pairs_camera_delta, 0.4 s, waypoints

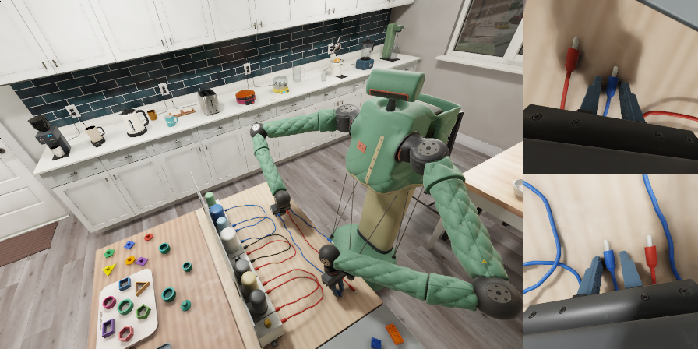R 105 242 1457, -3 54 84, 93 -30 22, 28. L 345 523 1065, 30 89 35, -81 43 -39, 28. Base. Camera 1120, -10 -78 -62

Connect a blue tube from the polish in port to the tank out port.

R: position x=+0 y=+0 z=+0 rotation rx=-0.1 ry=-0.4 rz=-0.3 grip=-28 | L: position x=+0 y=+0 z=+0 rotation rx=-0.3 ry=-0.5 rz=-0.3 grip=-28 | base forward=+0 left=+0 turn_left=+0.0
